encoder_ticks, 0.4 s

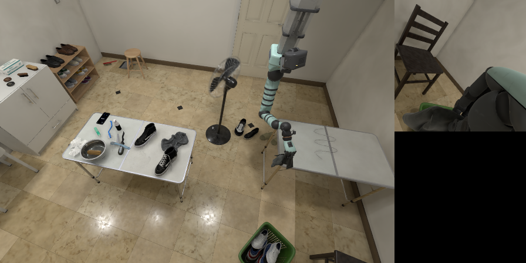R joints -17 8 119 -31 -74 23, 469 227 303, 21 10 -97, 86 45 23, 3, tips 16 37 125, 21 55 126, 5 55 125, -12 43 56, -28 40 51. Torso joints 345. Base. Camera 1332 -313 1563, -58 -13 -80, -24 97 1
1859,2134,3399,1698,1205,2309,3,16,37,125,21,55,126,5,55,125,-12,43,56,-28,40,51,345,0,0,2048

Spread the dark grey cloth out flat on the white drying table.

1699,2067,3408,1785,1273,2220,0,19,72,106,19,35,117,5,40,116,-12,42,56,-27,40,51,345,0,0,2048
